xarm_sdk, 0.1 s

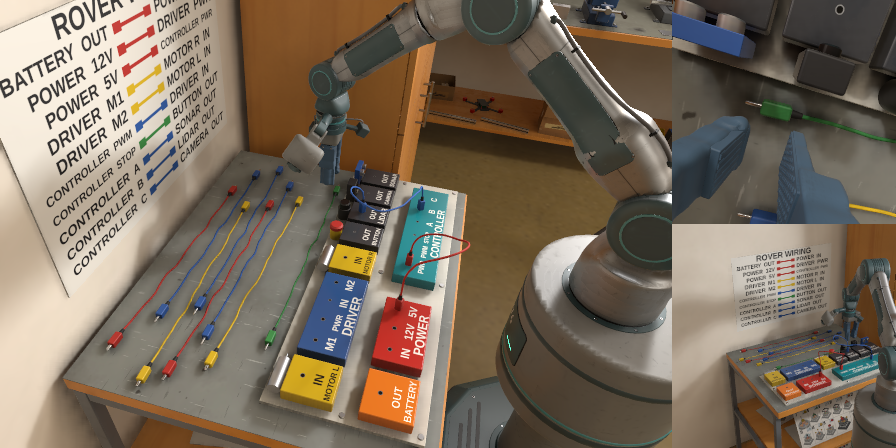R 619 -230 47, -1 1 -100, 0 100 1, 26. Base. Camera 391 710 726, 16 -75 -65, -97 -25 5
arm.set_servo_cartesian([619.2, -230.5, 47.5, 179.7, -0.4, -179.9])
arm.set_gripper_position(249)
base.move(0.0, 0.0, 0.0)

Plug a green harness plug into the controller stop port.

arm.set_servo_cartesian([618.5, -231.0, 41.9, 179.6, -0.4, -180.0])
base.move(0.2, 0.0, 0.0)
